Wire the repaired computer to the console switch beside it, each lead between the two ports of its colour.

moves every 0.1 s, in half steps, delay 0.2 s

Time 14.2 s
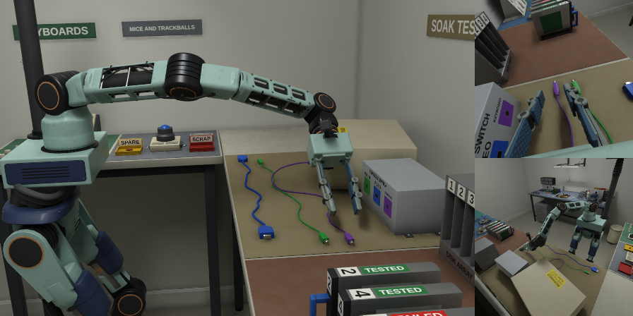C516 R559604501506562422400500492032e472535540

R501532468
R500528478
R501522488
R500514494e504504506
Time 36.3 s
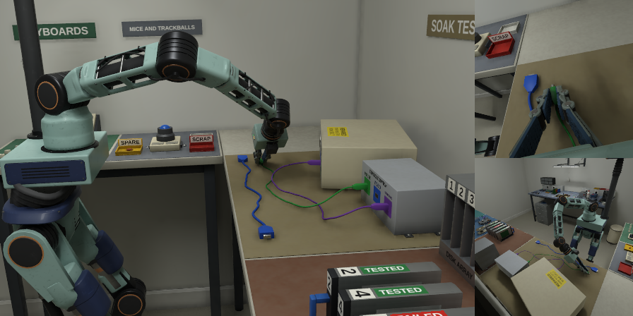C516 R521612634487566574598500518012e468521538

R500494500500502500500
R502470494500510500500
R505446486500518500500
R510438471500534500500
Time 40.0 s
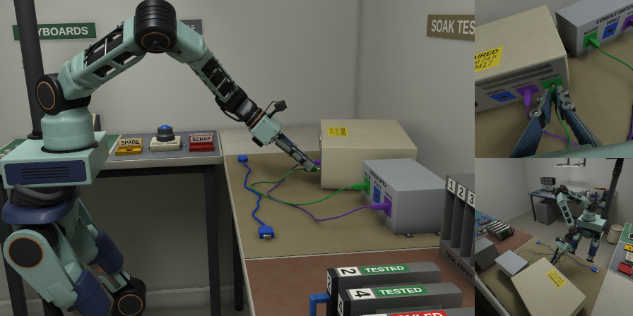C516 R550601582574566487482500402012e457504532

hold
R504500500
R508500499500502498500
R512500499
R516502499
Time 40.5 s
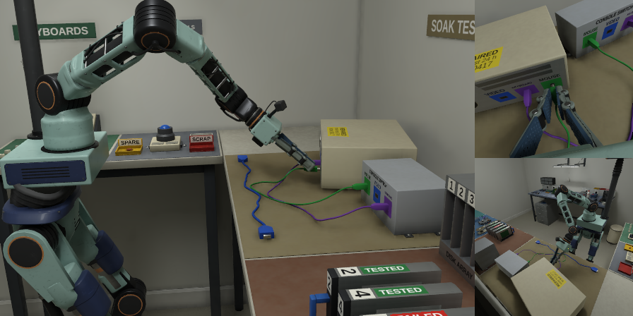C516 R551601581574566487482500402012e458504532

R520502496
R524504496500500496500
R528504496
R526504496
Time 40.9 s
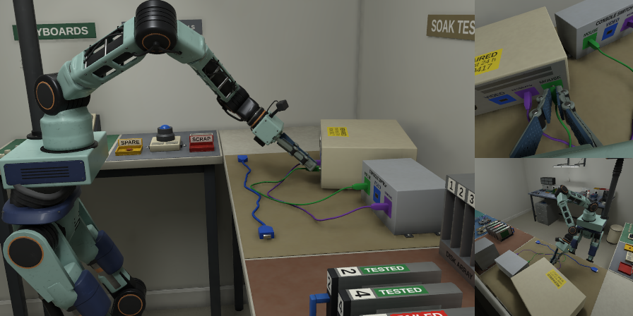C516 R552601581574566486481500402012e458505532

R524504496
hold
R524504496
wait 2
R516502497500498498500
R508500499
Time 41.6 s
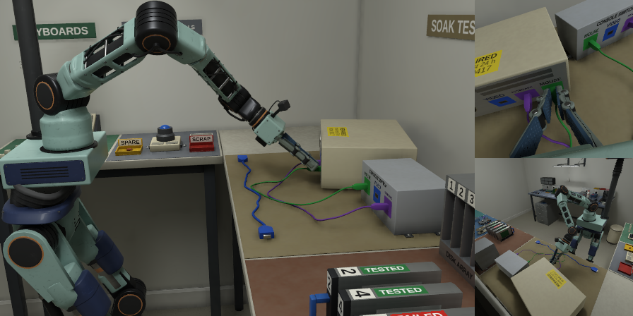C516 R553601581574566486481500402012e459505533

R502500500e498496500
R498500500
R498500500500500500500
hold
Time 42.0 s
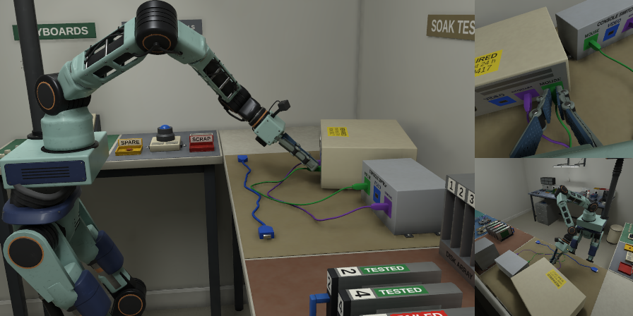C516 R553601581574565487482500402012e458504532

hold
R498500500500500500540
hold
hold
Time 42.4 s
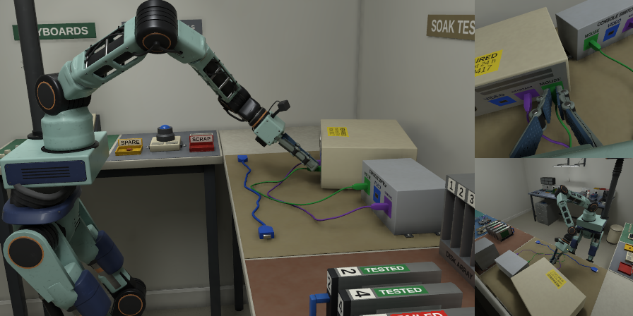C516 R553601581574565487482500402012e458504532

hold
hold
hold
R496496500500498500500
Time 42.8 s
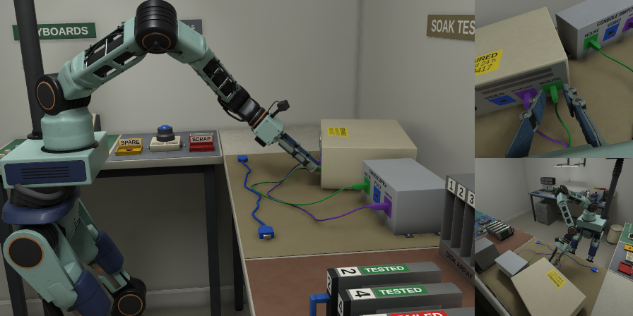C516 R552601581574566487482500402052e458504532

R480476506500492500500
R461456511500484500500
R444450527500466500500
R435456539500450502500e429442464
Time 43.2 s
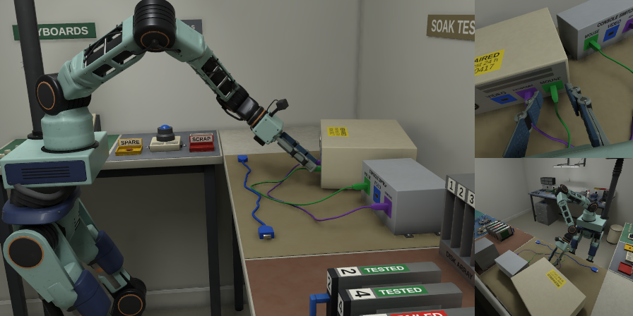C516 R550598582575565490486500401052e453499530

R437472545500444502500e435456465
R446488549500442502500e449476468
R454498550500442502500e464490471
R454502552500440502500e474494478
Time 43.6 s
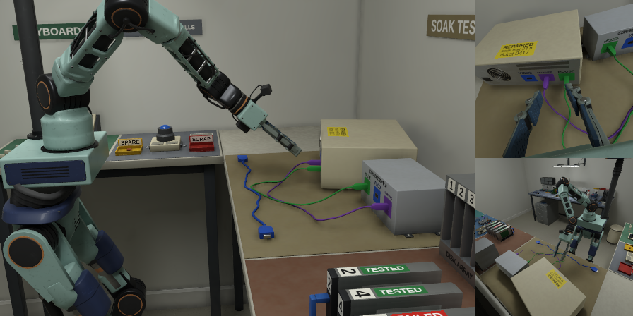C516 R537589590574566516522500402052e440490523

R454504552502440500500e483496489
R456506550502442500500e494494500
R458508548500442502500e505496510
R458510548498442502500e513500515
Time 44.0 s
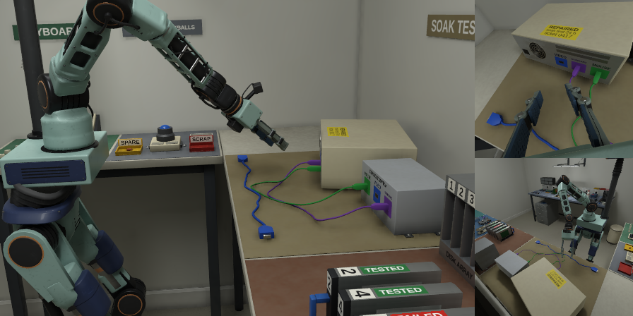C516 R527590601559566546561500421052e436489520

R456510550500442500500e522504520
R454510550500442500500e530508524
R458512550500442502500e540516525
R458518552500444502500e546524528
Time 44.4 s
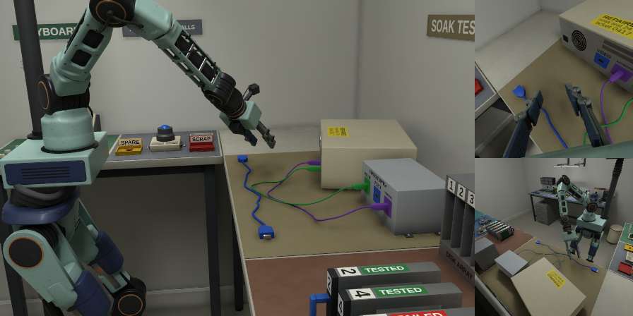C516 R517592612534567566589499455052e441489524

R460526555500446500500
R468530557500454500500
R480530550500468500500e546540526
R491526537500480500500e535538513
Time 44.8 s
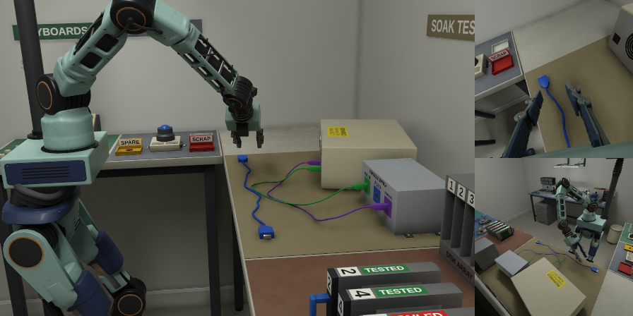C516 R509596624505567574600500494052e452496531

R497514518e518524505
R498504506500498500500e506508500
Re500500498
hold
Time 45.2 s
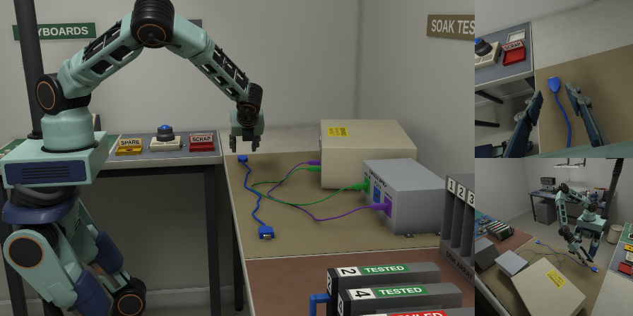C516 R507601630495567574600500507052e456501532

R500502502500500500496
R499508516
R499516532
R497524542
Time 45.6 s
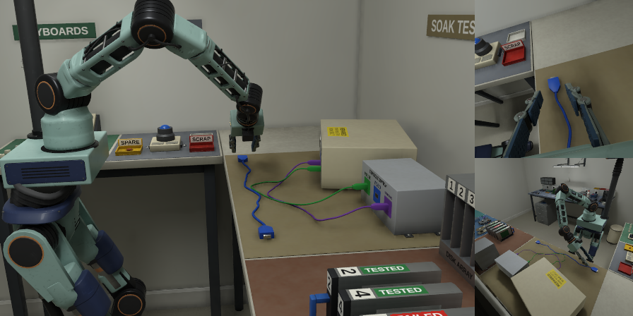C516 R507601631495567574600500507048e457502533

R498530544498502500500
R497532538
R498530528
R499526516
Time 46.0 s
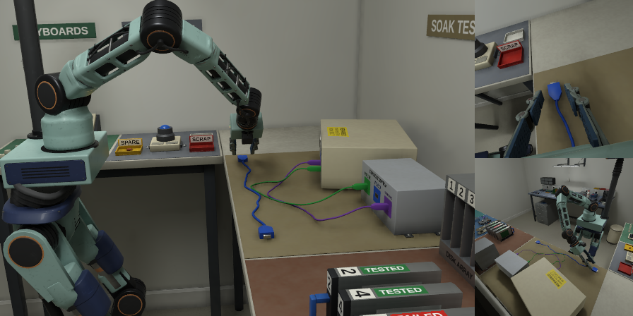C516 R506607640495567574600500507048e462506539

R499520508
R500510504
hold
hold
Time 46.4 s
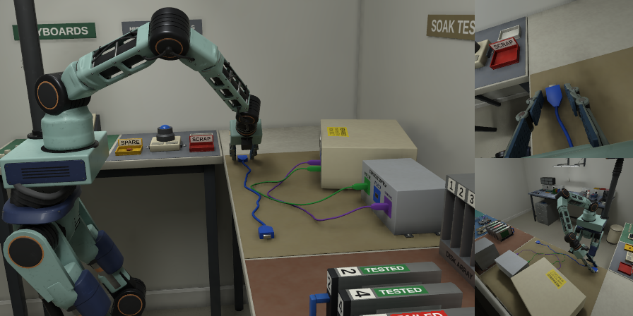C516 R506612643495567574600500507048e464509540

hold
R500500500500500500460
R500500500500500500460
R500500500500500500460
R500500500500500500460
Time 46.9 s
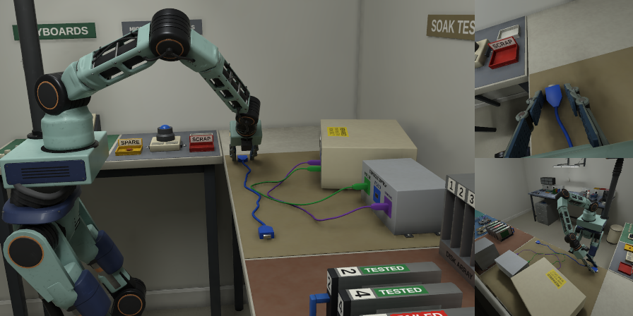C516 R506612643495568574600500506041e464509540

hold
hold
hold
hold
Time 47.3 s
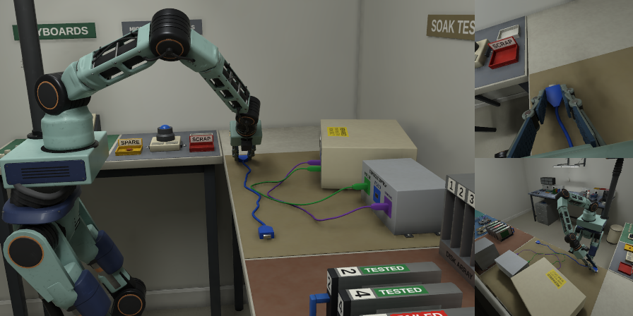C516 R506612643495568574600500506031e464509540

R502484498500504500500
R506458496500512500500
R515442489500524500500
R526444478500538500500
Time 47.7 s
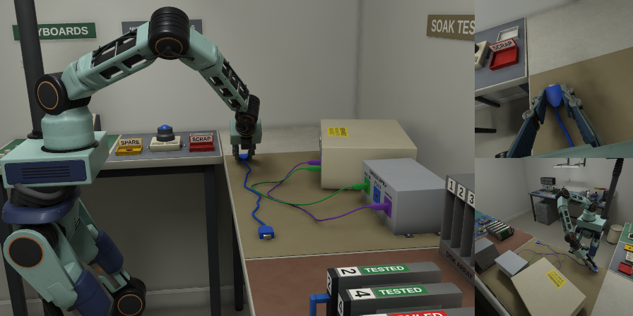C516 R507608643498567574600500502031e462506539

R534456473500548500500
R536470469500552500500
R538480469500554500500
R539486467500554500500
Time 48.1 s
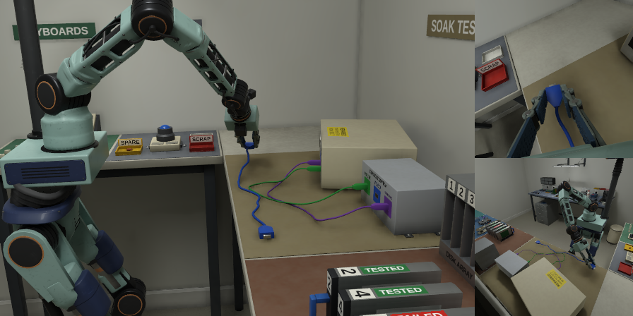C516 R513598637522568570595500470031e454495536

R539492467500554500500
R540494469500554500500
R540496469500552500500
R539496467500554500500e504490524
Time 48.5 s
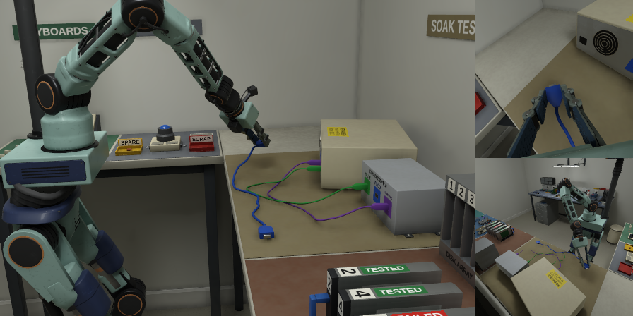C516 R522596630548567556575501434031e451492535

R539496467498554498500
R537498467498554498500
R539498467500554500500e524514528
R541500467500554500500e532528524
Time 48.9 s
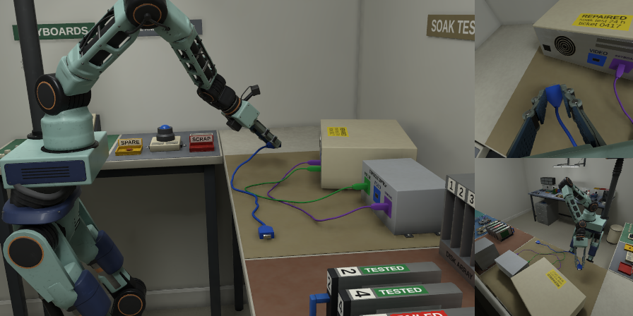C516 R530595623567567532543500410031e453491541

R541504467498554500500e540540523
R544506468498554500500e544550529
R550516472500548498500e548566526
R557530479500540498500e546570528
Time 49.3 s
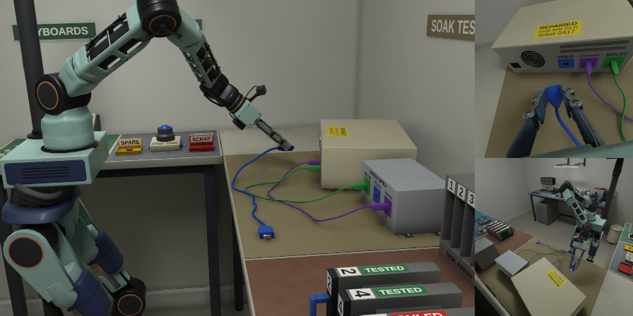C516 R539596616573568503505500400031e461498545

R555532486500526498500
R547518490500512500500
R532504495
R516500497
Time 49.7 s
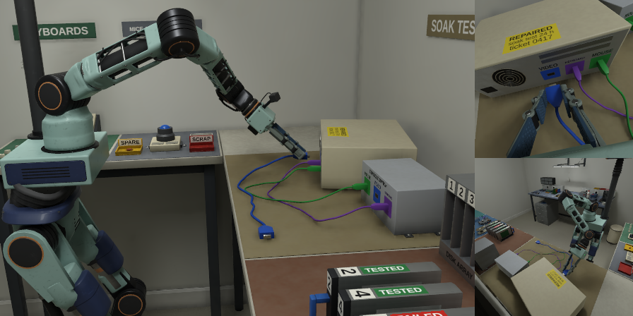C516 R550601612573568488483500401031e468510551

hold
hold
R508498499500500498500
R514498497
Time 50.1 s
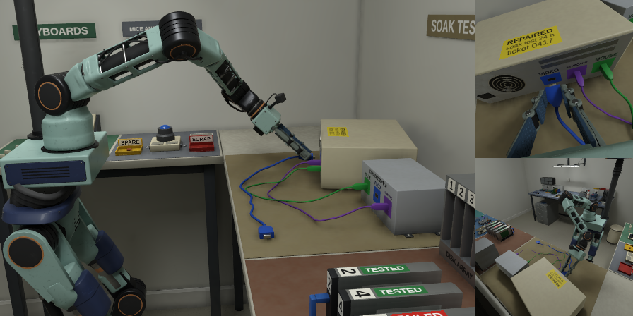C516 R552602612573568488484500401031e468511550

R514500497
R512500497
hold
hold
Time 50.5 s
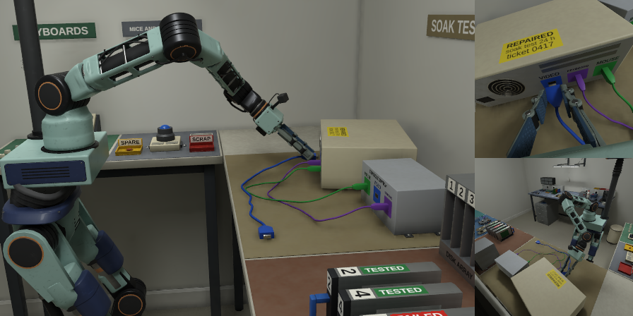C516 R555601611573567488484500401031e469512551

hold
R504498500
R508498499500502500500
R512500499
R516500499500500496500
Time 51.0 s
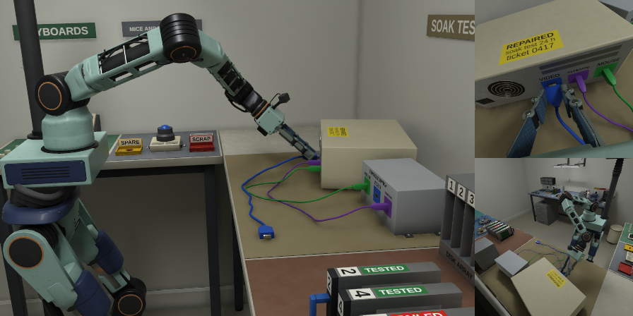C516 R555601611573568488483500401031e469512551

R520500498
R524500496500500496500
R528502496
R532502495500500494500
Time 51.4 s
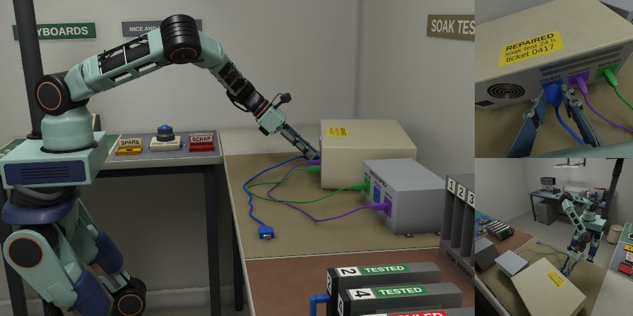C516 R556601611573567487483500401031e469513551

R530502496
hold
hold
R516500499500500496500
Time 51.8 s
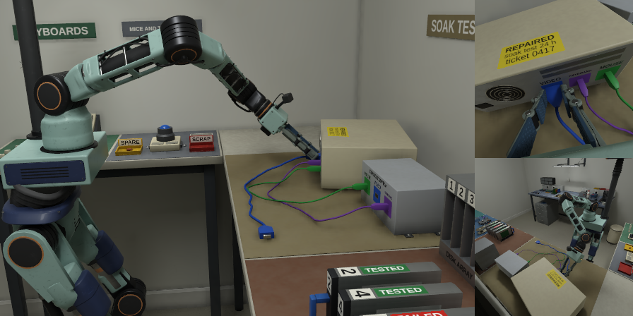C516 R557601611573567487483500402031e470513551

R508500499500500498500e498494502
R502500500
R498500500
R498500500
